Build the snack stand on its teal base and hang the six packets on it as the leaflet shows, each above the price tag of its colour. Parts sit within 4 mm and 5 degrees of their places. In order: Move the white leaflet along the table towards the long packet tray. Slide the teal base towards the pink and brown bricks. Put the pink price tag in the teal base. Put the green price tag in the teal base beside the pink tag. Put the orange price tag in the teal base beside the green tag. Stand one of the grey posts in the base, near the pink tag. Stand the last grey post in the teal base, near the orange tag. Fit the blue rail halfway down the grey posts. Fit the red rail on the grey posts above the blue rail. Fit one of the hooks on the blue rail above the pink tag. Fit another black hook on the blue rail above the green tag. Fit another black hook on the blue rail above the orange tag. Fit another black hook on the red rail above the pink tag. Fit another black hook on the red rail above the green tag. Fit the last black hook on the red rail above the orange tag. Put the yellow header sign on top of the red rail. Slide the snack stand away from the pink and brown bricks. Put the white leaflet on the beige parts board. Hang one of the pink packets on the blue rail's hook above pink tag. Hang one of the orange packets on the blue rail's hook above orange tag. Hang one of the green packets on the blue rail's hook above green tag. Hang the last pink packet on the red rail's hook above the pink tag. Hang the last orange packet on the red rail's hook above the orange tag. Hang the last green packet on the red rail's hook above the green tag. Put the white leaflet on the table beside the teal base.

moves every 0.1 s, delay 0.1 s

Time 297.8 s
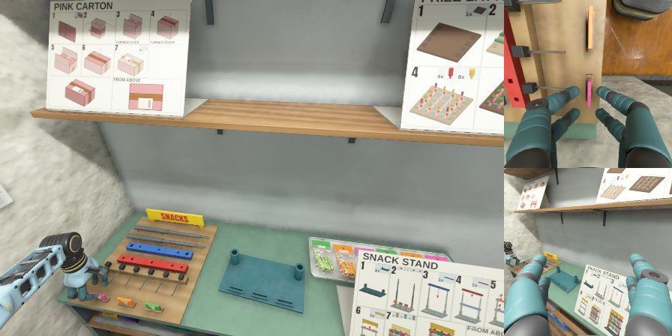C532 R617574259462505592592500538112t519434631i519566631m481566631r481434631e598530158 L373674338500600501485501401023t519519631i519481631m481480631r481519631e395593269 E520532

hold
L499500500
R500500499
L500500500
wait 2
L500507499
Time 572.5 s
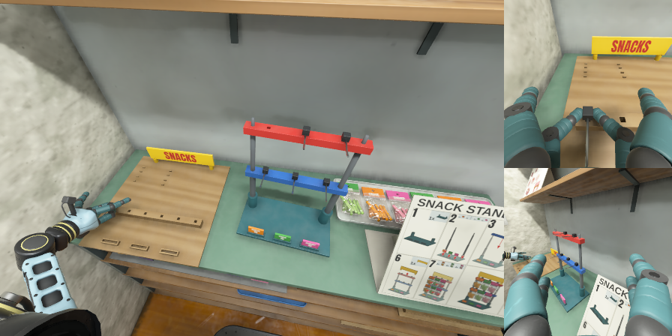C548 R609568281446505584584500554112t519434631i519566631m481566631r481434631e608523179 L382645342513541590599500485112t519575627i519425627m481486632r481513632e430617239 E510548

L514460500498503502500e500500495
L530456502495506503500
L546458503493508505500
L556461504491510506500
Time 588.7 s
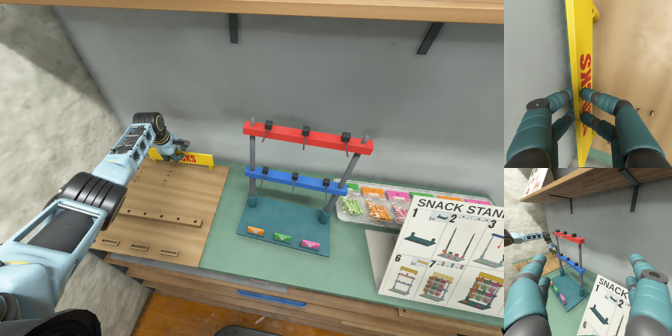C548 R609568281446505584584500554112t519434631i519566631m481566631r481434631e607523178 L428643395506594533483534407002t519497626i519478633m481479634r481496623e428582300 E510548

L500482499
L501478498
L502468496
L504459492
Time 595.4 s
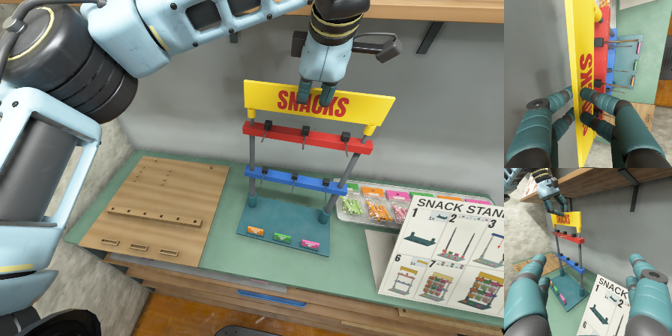C548 R609568281446505584584500554112t519434631i519566631m481566631r481434631e607523178 L532548338509592538475540412002t519497626i519478633m481479634r481496623e455522304 E510548

L500502499
L499502499
L498503499
L498504498
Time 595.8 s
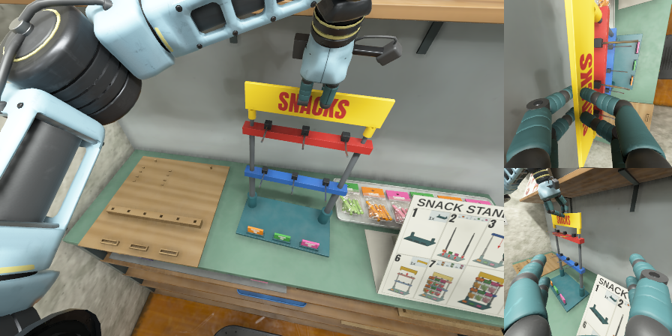C548 R608568281446505584584500554112t519434631i519566631m481566631r481434631e607523178 L532550338508592537475538411002t519497626i519478633m481479634r481496623e456522304 E510548

L498505498
L498505499
L498506499
L499506499e499499500
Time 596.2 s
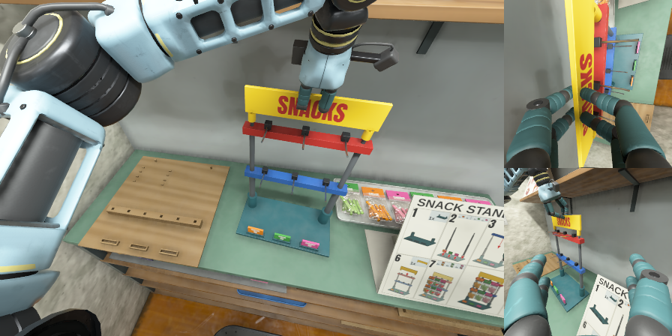C548 R609568281446505584584500554112t519434631i519566631m481566631r481434631e607523178 L532552338508592538475538411002t519497626i519478633m481479634r481496623e455523304 E510548

L499506499
L499505499
L498505499
L498505499
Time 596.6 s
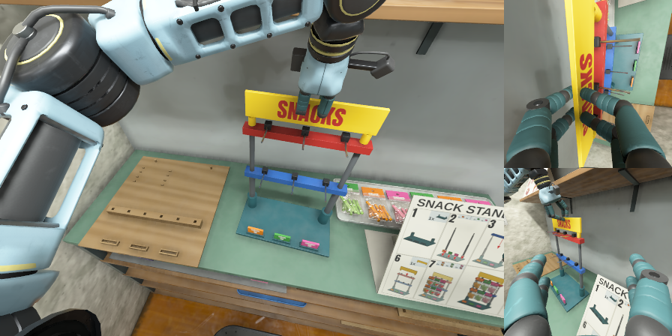C548 R609568281446505584584500554112t519434631i519566631m481566631r481434631e607523178 L532554338508592538475538411002t519497626i519478633m481479634r481496623e455523305 E510548

hold
hold
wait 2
Lt500505503i500491500m500491500r500506505
Lt500509505i500487500m500488500r500507505
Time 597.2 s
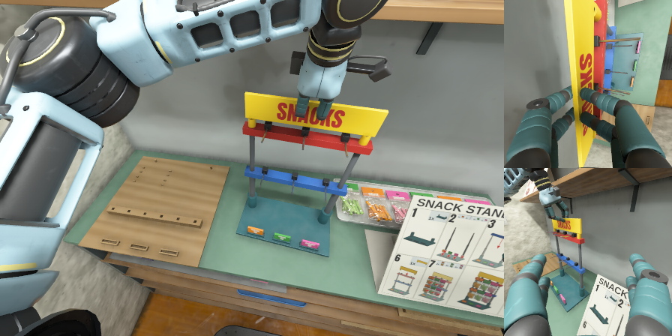C548 R609568281446505584584500554112t519434631i519566631m481566631r481434631e607523178 L532555338508592538475539411002t519496625i519478633m481479634r481496623e454524305 E510548

Lt500512506i500486500m500487500r500509505
Lt500506503i500488499m500489499r500507504
Lt500499499i500494499m500494499r500501501
Lt500495497i500498498m500498498r500498499
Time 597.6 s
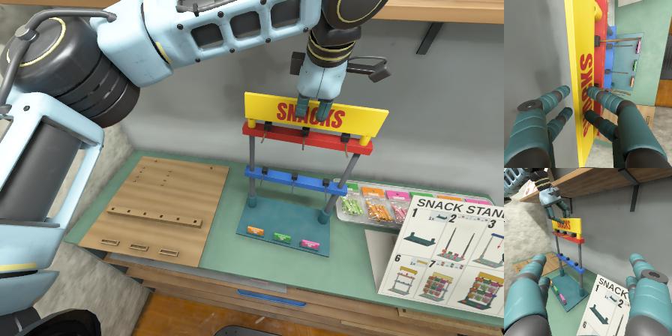C548 R609568281446505584584500554112t519434631i519566631m481566631r481434631e607523178 L532555338508592538475538411025t519506631i519465633m481467634r481503628e454524305 E510548

Li500501498m500501498
hold
hold
hold
hold
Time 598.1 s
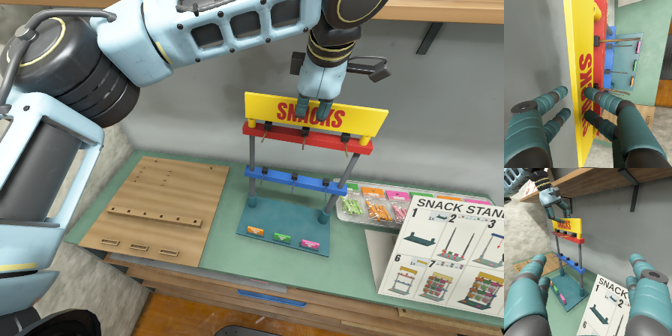C548 R609568281446505584584500554112t519434631i519566631m481566631r481434631e607523178 L532555338508592538475538411021t519502628i519464631m481466631r481502627e454524305 E510548

Rt500505500i500495500m500495500r500505500 L498493496
L497487493
Ri500495500m500495500r500505500 L494484483
Rt500504500i500496500m500496500r500505500 L491485471
Rt500504500i500496500m500495500r500505500 L488489459
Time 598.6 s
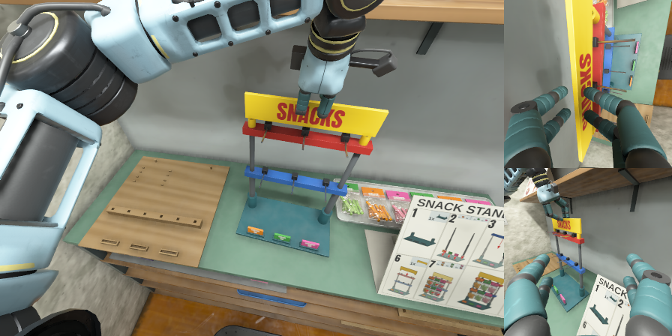C548 R608568281446505584584500554106t519439631i519561631m481562631r481438631e607523178 L532552336508592538475538411021t519502628i519464631m481466631r481502627e454522304 E510548

Rt500504500i500496500r500505500 L486494453
Rt500504500i500496500m500496500r500504500 L487497458e490493497
Rt500504500i500496500m500496500r500504500 L490499467
Rt500504500i500496500m500496500r500504500 L494500481
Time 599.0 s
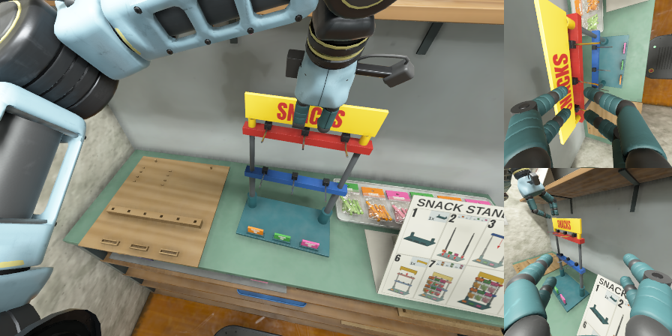C548 R609568281446505584584500554097t519444632i519557631m481557631r481444631e607523178 L528549321509592538475539412021t519502628i519464631m481466631r481502627e450520304 E510548

Rt500504500i500496500m500496500r500504500
Rt500504500i500496500m500496500r500504500
Rt500504500i500496500m500496500r500504500 L498499499
Rt500504500i500496500m500496500r500504500
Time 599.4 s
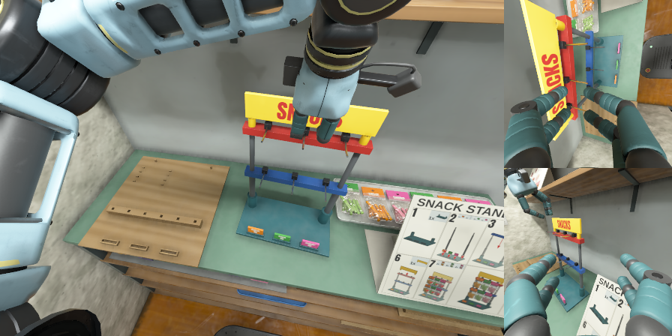C548 R609568281446505584584500554088t519449632i519552631m481553631r481448631e607523178 L527549317509592538475539411021t519502628i519464631m481466631r481502627e449519303 E510548

Rt500504500i500496500m500496500r500504500
Rt500504500i500496500m500496500r500504500
R498499499t500504500i500496500m500496500r500505500
R497499499t500504500i500496500m500496500r500505500
Rt500504500i500496500m500496500r500505500
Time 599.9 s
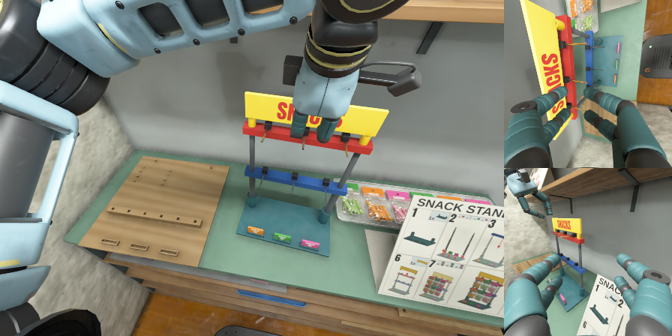C548 R608568281446505584584500554077t519454632i519547631m481547631r481454631e607523178 L527549317508592538475538411021t519502628i519464631m481466631r481502627e449519303 E510548

Rt500504500i500496500m500496500r500505500
Rt500504500i500496500m500496500r500505500
Rt500504500i500496500m500496500r500505500
Rt500504500i500496500m500495500r500505500
Rt500504500i500496500m500495500r500505500
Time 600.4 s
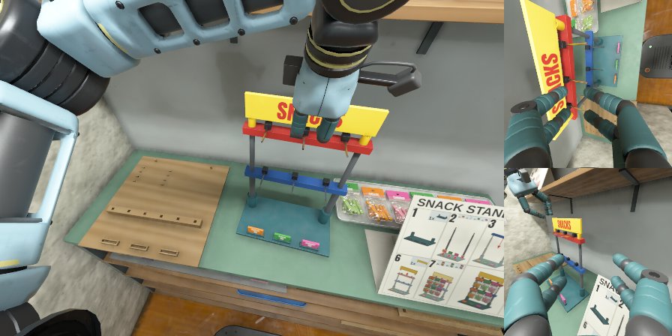C548 R608568281446505584584500554065t519461631i519541631m481542631r481461631e607523178 L527549317508592538475538411021t519502628i519464631m481466631r481502627e449519303 E510548

Rt500505500i500495500m500495500r500505500
Rt500505500i500495500m500495500r500505500
Rt500505500i500495500m500495500r500505500
Rt500505500i500495500m500495500r500505500
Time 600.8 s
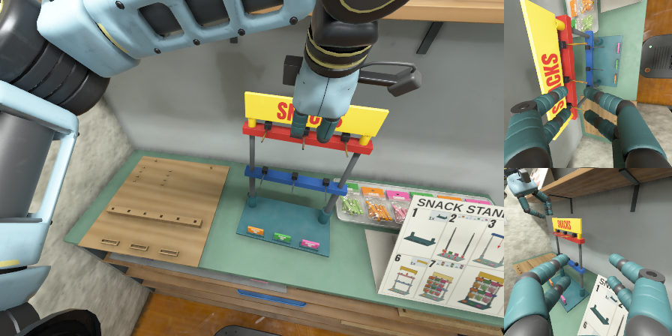C548 R608568281446505584584500554054t519466632i519536631m481536631r481466631e607523178 L527549317508592538475538411021t519502628i519464631m481466631r481502627e449519303 E510548

Rt500505500i500495500m500495500r500505500
Rt500506500i500495500m500495500r500505500
Rt500506500i500495500m500495500r500505500
Rt500506500i500495500m500495500r500505500
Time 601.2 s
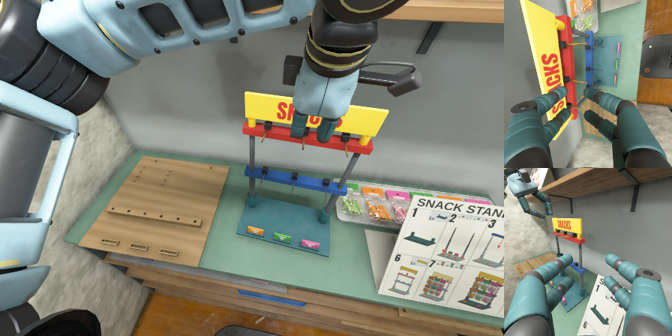C548 R608568281446505584584500554043t519472632i519531631m481531631r481471631e607523178 L527549317508592538475538411021t519502628i519464631m481466631r481502627e449519303 E510548

Rt500506500i500494500m500494500r500506500
Rt500506500i500494500m500494500r500506500
Rt500506500i500494500m500494500r500506500
Rt500506500i500494500m500494500r500506500
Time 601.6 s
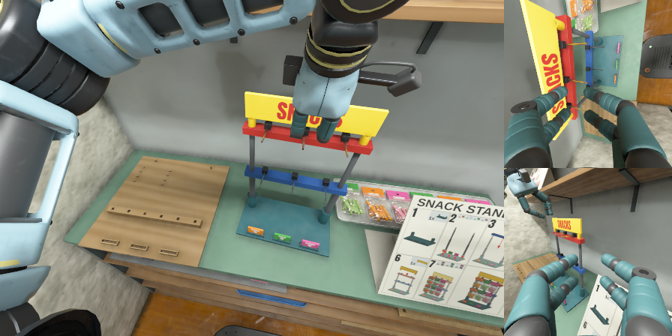C548 R608568281446505584584500554030t519480632i519525631m481525631r481478631e607523178 L527549317508592538475538411021t519502628i519464631m481466631r481502627e449519303 E510548

Rt500506500i500494500m500494500r500506500
Rt500506500i500494500m500494500r500506500
Rt500506500i500494500m500494500r500506500
Rt500506500i500494500m500494500r500506500
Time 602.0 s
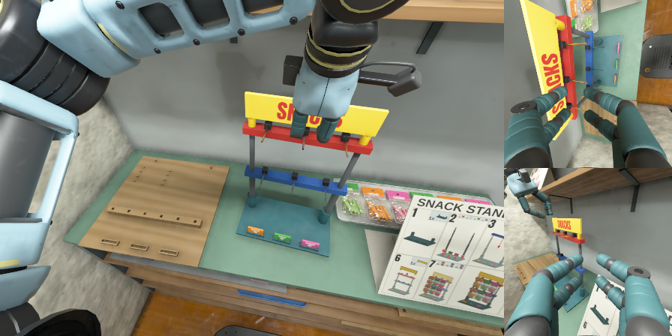C548 R608568281446505584584500554016t519487632i519519631m481518631r481484631e607523178 L527549317508592538475538411021t519502628i519464631m481466631r481502627e449519303 E510548

Rt500506500i500494500m500494500r500506500
Rt500506500i500494500m500494500r500506500
Ri500494500m500494500r500506500 Lt500503502i500501501m500501500r500504503
R494506500500501500500i500494500m500494500r500506500 L496506498501497498500t500503503i500505500m500505500r500503504
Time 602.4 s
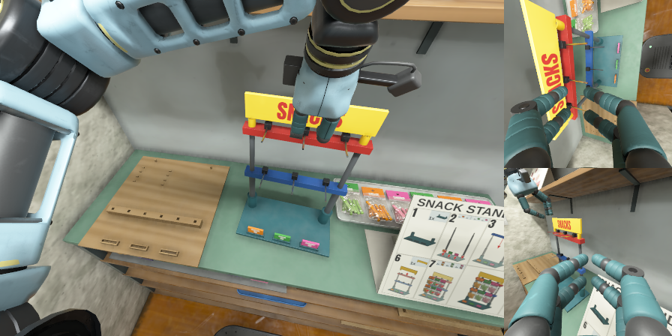C548 R608568281446505584584500554002t519494632i519512631m481512631r481491631e607523178 L527549317508592538475538411021t519502628i519464631m481466631r481502627e449519303 E510548

R488516500499502500500i500494500m500494500 L493515497501492495500t500502503r500503504
R479530502498504500500t500502499i500497499m500498499r500502499 L488529495502486490500i500505500m500505500r500500503
R471543503496506499500t500508496i500488494m500488494r500512494 L483541494503480486500i500505500m500505500r500499501
R464553504495507499500m500489494e513522502 L480549492503476483500i500505500m500505500r500499500
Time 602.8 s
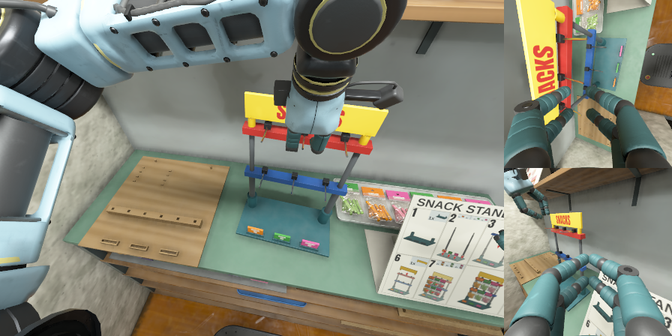C548 R604575282449506586586501551000t519495632i519508632m481508632r481494632e608524178 L524556316511591541489542410019t519504631i519469631m481471631r481505631e445521304 E510548

R462558504495507499500t500504498i500494498m500495498r500506498e516531502 L478554492503474482500i500505500m500505500
R461559505494508499500i500495498r500505498 L479555492503473481500i500505500m500506500
R461559507493510499500i500496498m500496498r500504498 L480555493503473481500i500505500m500506500
R463553509492511498500t500503499 L482550495503475483500i500505500m500506500e486522504
